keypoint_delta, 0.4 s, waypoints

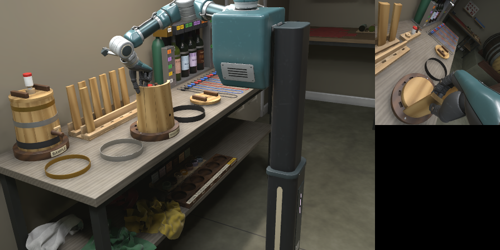R -214 456 1553, 1 100 2, 50 -2 87, 11, tips 15 32 125, 24 58 126, 7 58 126, -10 43 56, -22 42 50. Base. Camera 676, -2 37 93, 100 4 0

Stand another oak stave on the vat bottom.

R470460505497501479498500521t500492500i500511500m500511500r500498506l500498505 B500500500
